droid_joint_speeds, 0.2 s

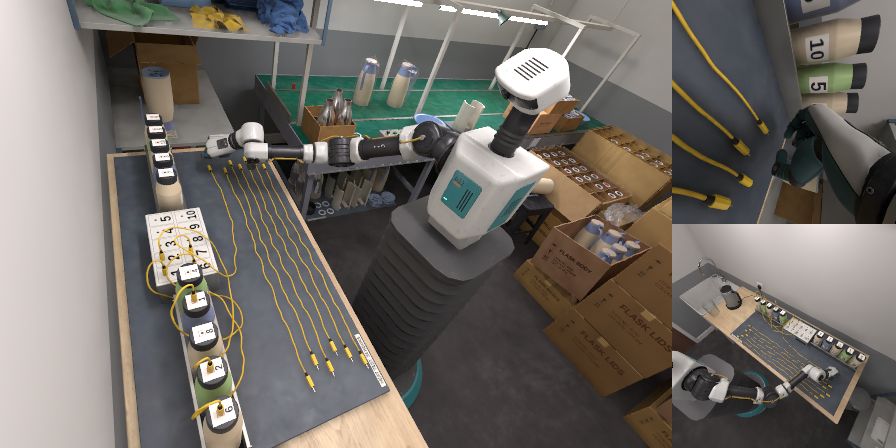R joints 19 51 57 16 -42 -14, 434 -770 64, -11 -63 -77, 98 -18 0, 10, tips 18 29 106, 18 65 107, 7 43 74, -10 40 66, -21 39 60. Torso joints 427. Base. Camera 844 302 870, -54 -49 -68, -79 57 21

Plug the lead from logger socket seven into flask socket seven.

[0.11, -0.06, -0.13, -0.02, 0.06, -0.11, 0.90, 0.000, 0.000, 0.000, 0.000, 0.000, 0.000, 0.000, 0.000, 0.000, 0.000, 0.000, 0.000, 0.000, 0.000, 0.000, 0.000, 0.000, 0.000, 0.00]
